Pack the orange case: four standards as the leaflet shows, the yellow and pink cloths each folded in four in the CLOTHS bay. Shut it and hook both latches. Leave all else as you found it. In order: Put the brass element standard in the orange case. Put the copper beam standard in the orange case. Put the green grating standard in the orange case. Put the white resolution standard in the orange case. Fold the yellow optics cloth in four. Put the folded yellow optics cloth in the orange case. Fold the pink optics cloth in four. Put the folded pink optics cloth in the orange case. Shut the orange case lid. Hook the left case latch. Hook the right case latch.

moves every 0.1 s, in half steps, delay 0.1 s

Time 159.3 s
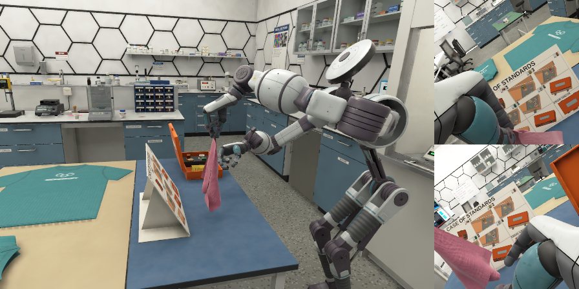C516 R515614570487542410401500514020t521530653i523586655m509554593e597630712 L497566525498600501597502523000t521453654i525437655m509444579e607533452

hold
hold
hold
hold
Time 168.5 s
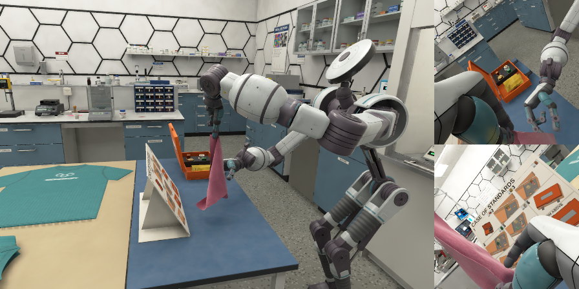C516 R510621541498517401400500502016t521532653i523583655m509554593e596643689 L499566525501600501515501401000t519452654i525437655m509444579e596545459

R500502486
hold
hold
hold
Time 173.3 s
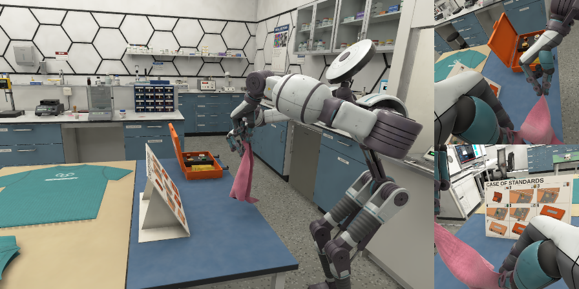C516 R533598567527580446406511468000t521549654i526564655m509556579e568580714 L533572527520598497577483439000t519452654i525437655m509444579e625541440

R542468524538482499500 L555516506495468493500
R544468524538480499500 L556518508497468492500
R544468524538480499500e472426476 L556520510497468490500e527492488
R542468524538482499500 L558522510495468491500
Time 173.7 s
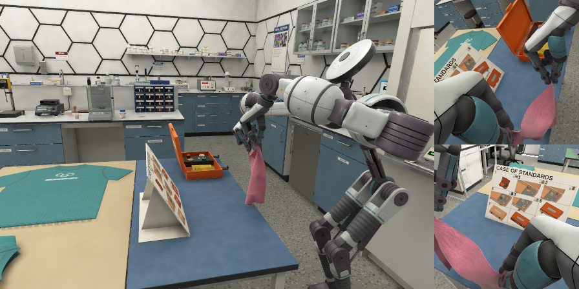C516 R541593572531590469410518461000t520549654i526563655m509556579e564571712 L543575528524597499587478456000t519452654i525437655m509444579e629541437

R542470524536482499500 L560522512495468491500
R540470523534484499500 L564526511495466491500
R537474519532484499500 L564528511495466491500
R532480514528486500500 L558526512495468493500
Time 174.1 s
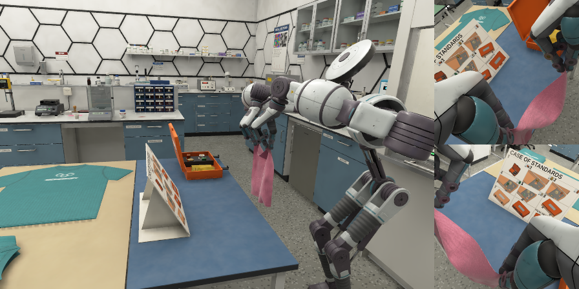C516 R550587579533594497415529456000t520549654i526563655m509556579e559555705 L558580531531595503594470482000t519452654i525437655m509444579e635541435

R526484510522490499500 L548520509495474493500
R518488510516492500500 L533516507495482495500e506492497
R511492507512494500500 L521510505497488496500
hold
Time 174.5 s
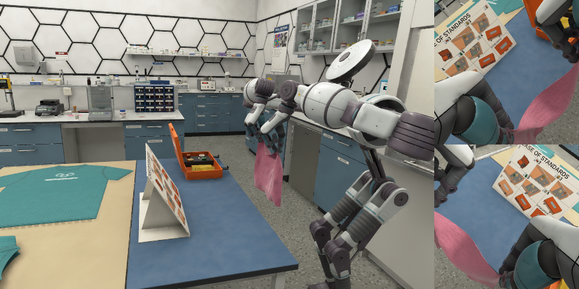C516 R554584582533594510417533455000t519549654i526563655m509556579e558551702 L565583533533594505594467495000t519452654i525437655m509444579e637541435

R502500500
hold
hold
hold
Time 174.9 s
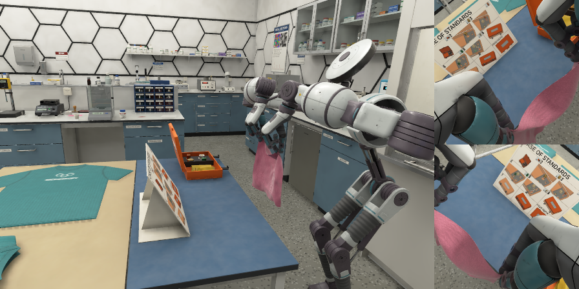C516 R554584582532594512417534455000t519549654i526563655m509556579e557549701 L566584533534594505594467497000t519452654i525437655m509444579e637540435

hold
hold
R500500498
hold
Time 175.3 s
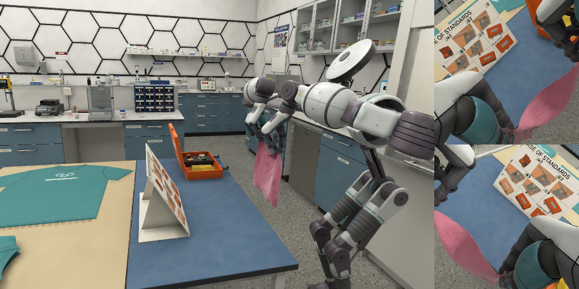C516 R554584582532594512418534455000t519549654i526563655m509556579e557549701 L566584533534594505594467497000t519452654i525437655m509444579e637540435

hold
hold
hold
hold
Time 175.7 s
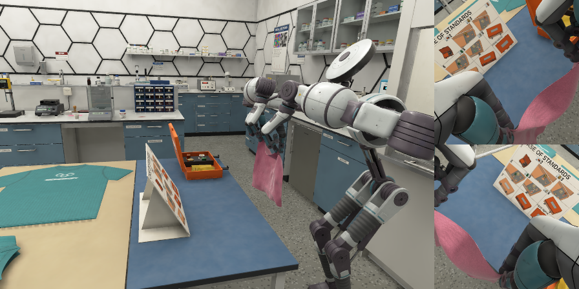C516 R554584582533594512418534455000t519549654i526563655m509556579e557549701 L566584533534594505594467497000t519452654i525437655m509444579e637540435

hold
hold
hold
L502500498
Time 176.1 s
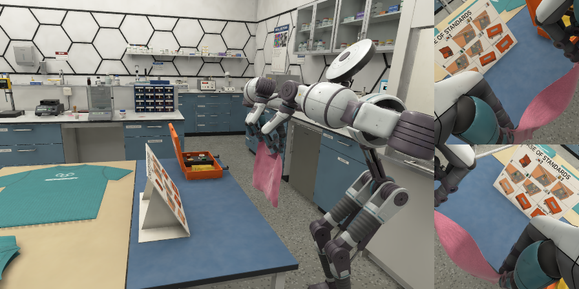C516 R554584582532594512418534455000t519549654i526563655m509556579e557549701 L566584533534594505594467497000t519452654i525437655m509444579e637540435

R501502504 L501502496
R499504508500502500500 L503502492500498500500
R498504512 L503502490
R498502512 L503502490498498500500
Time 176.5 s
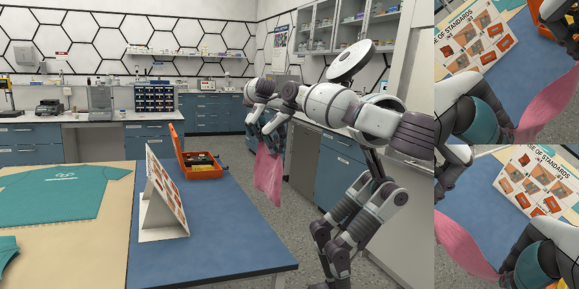C516 R554584583533594511417534456000t519549654i526563655m509556579e557549701 L566584532534594506594466498000t519452654i525437655m509444579e638540434

R497502510502502500500 L503504490
R497502510 L503504490
R497504510 L503504490
R497504510 L503502490500498500500
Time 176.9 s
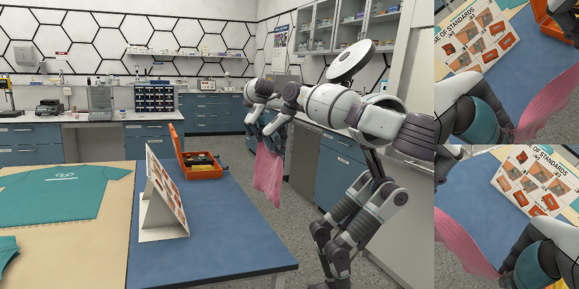C516 R554585585533594512417535457000t519549654i526563655m509556579e558550703 L567585530533594505594467498000t519452654i525437655m509444579e640541433

R497504510 L503502490
R497502510500502500500 L501502490498498500500
R499502510 L501504490
R497502510 L503504490
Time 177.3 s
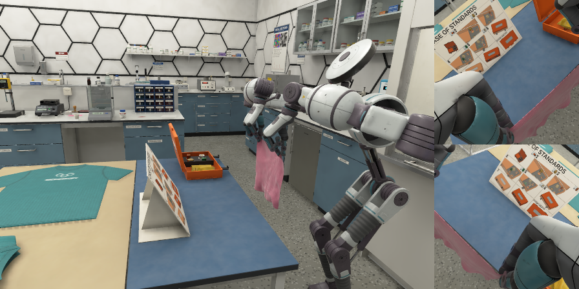C516 R553586588533594511416535457000t519549654i526563655m509556579e559550706 L567585528533594505594467500000t519452654i525437655m509444579e642542433

R500500500 L500500500
hold
hold
hold
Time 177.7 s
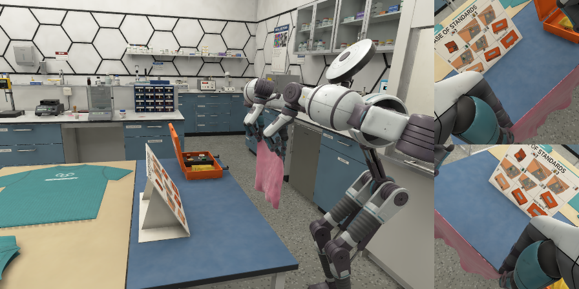C516 R553586588533594511416535457000t519549654i527563655m509556579e559551706 L567585528533594505594467500000t519452654i526437655m509444579e642542433

hold
hold
hold
hold
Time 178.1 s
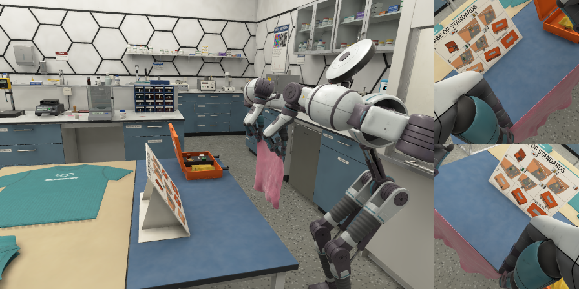C516 R553586588533594511416535457000t519549654i527563655m509556579e559551706 L567585528533594505594467500000t519452654i526437655m509444579e642542433

hold
hold
hold
hold
R498524498 L500524500
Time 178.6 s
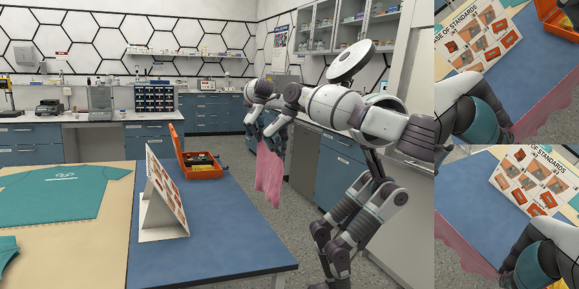C516 R553586588533594511416535457000t519549654i527563655m509556579e559551706 L567585528533594505594467500000t519452654i526437655m509444579e642542433

R498550498502502500500 L500550500500498500500
R497578496 L498580500
R497590494500504500500 L496594501500496500500
R497602494e507552505 L496604503e497528496
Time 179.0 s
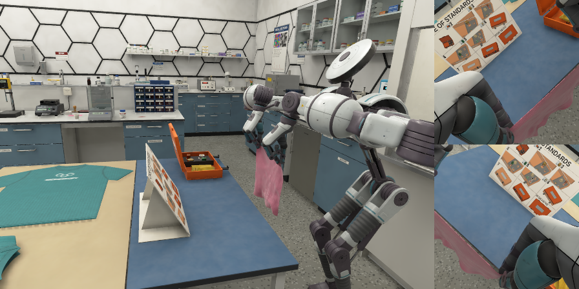C516 R553599587533594512416535459000t519549654i527563655m509556579e560558706 L567599528534594505594466501000t519452654i525437655m509444579e642547432

R495604495e507550505 L494606503500496500500e498526500
R485604494500502502500e506552501 L486604500e490528499
R475604491e506554497 L473604496e482532503
R456596488e503548492 L454596492500498502500
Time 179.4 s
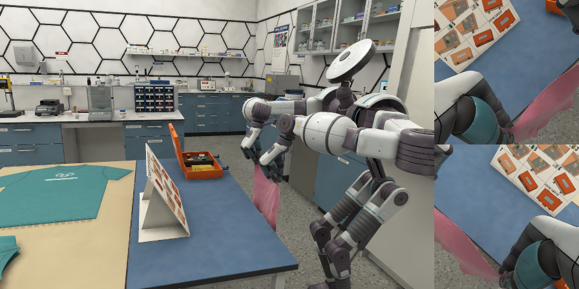C516 R550620585533594511415535460000t519549654i527563655m509556579e561569705 L564621528534594505594466503000t519452654i525437655m509444579e640553433

R441588486498502500500e500542486 L442588488
R429578484e497536480 L429578486
R421568483 L419566483
R408552481 L408552481
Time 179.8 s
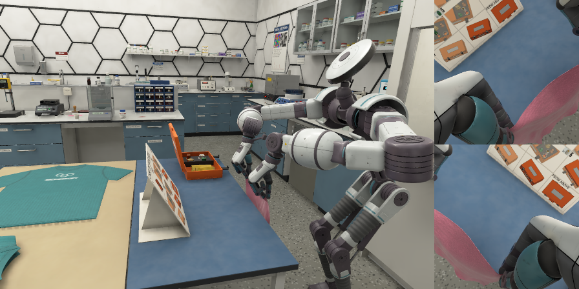C516 R539635583534593511415535461000t519549654i527563655m509556579e560575703 L553636525534594506594466503000t519452654i525437655m509444579e634557435

R404542479500500502500 L402542480
R398528478e482506456 L398530478e447508526
R396518476499500504500e481500454 L394520477e447504528
R394512477e481498452 L394510477501500506500e450504529
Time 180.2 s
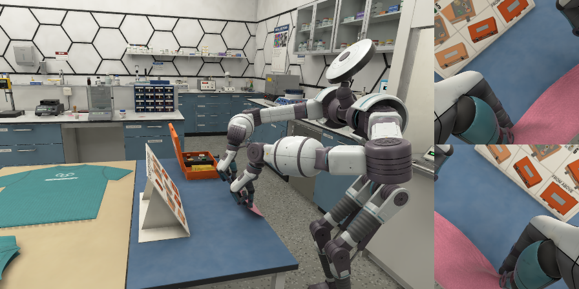C516 R519644578534593511415536461000t519549654i527563655m509556579e558579694 L533644521534594506594465503000t519452654i526437655m509444579e624560440

R394506477497502507500e483498450 L394504479501500508500e452506529
R394500477497502508500e483498452 L396502476499500510500e454504531
R394494477496500513500e485496452 L396498476500498512500e456504529
R396494476496500513500e485496452 L396494476498498512500e458506532
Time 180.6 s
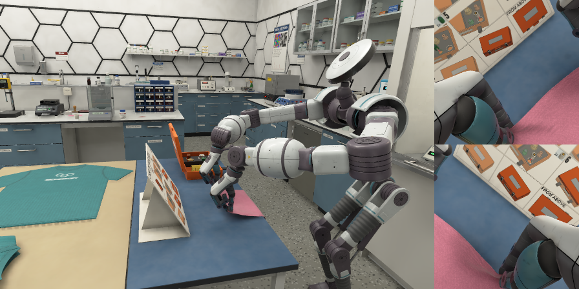C516 R498645573531595510414532461000t519549654i527563655m509556579e554579684 L512645515531595506595469503000t519452654i526437655m509444579e613561446

R398492476494500513500e487494449 L396492478498500512500e458506532
R408492479495500511500 L406492481500500512500e462506530
R419492483495502511500 L421494483500500512500e471506524
R439494486497502508500 L441496486499498510500e477504519
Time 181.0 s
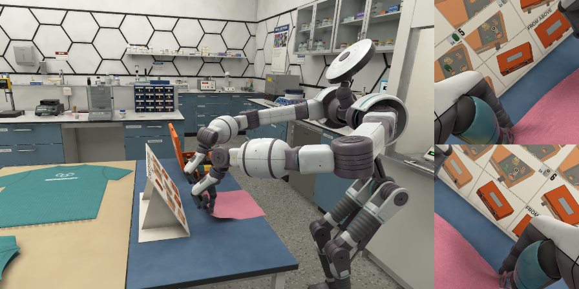C516 R478645568525597507412526460000t519549654i527563655m509556579e551578673 L492645511524597506597476504000t519452654i526437655m509444579e604562452

R458490490497500508500 L460494491
R479494495 L479496495
hold
hold
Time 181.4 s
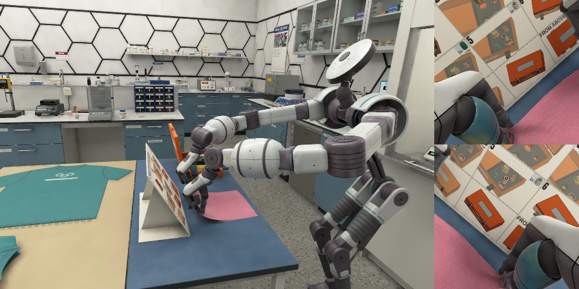C516 R471644566521598505411521459000t519549654i527562655m509556579e550578667 L485644509521598505598479504000t519452654i526437655m509444579e600563456

L500500502500500502500
L500500500
hold
hold
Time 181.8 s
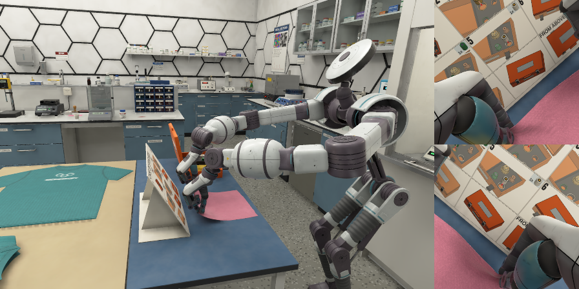C516 R471644566521598505411521459000t519549654i527562655m509556579e550578668 L485644509520598505598480504000t519452654i526437655m509444579e600563455

hold
R513492504498500502500 L513494504499500504500
R525486509497500507500 L530486510499500506500
R543476516495500511500 L551474515499498510500
R555468520494498513500 L563466519500496514500
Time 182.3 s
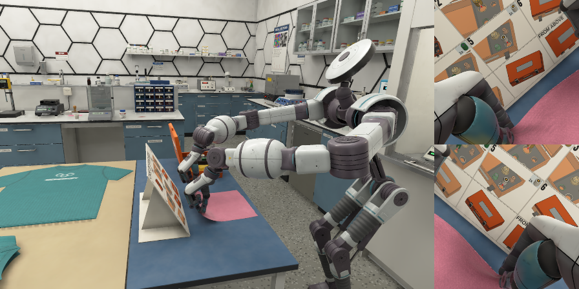C516 R474642567518598504411518459000t519549654i527562655m509556579e552578674 L488643510517598505598483504000t519452654i526437655m509444579e605562451

R564464523492498515500e520494582 L572464522501496518500e558486455
R566466525492498515500e523494580 L574466524501496518500e559486457
R568468525492498515500e525496577 L574468524498498516500
R568470525492498515500e529500573 L574472524498498516500
